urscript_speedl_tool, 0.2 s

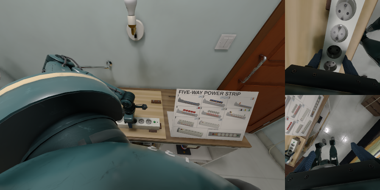R 381 163 4, 0 100 0, 68 0 -73, 110. L -71 549 315, 0 100 0, -6 0 -100, 58. Base. Head 47 45. Camera 601, 0 70 71, 100 0 0

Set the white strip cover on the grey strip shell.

speedl(in_tool([0.000, 0.000, 0.000, 0.00, 0.00, 0.00]), a=5) # right
rq_move(0) # right
speedl(in_tool([0.000, 0.000, 0.000, 0.00, -0.02, 0.00]), a=5) # left
rq_move(89) # left
set_base([0.000, 0.000, 0.00])
set_head([0.00, 0.00])
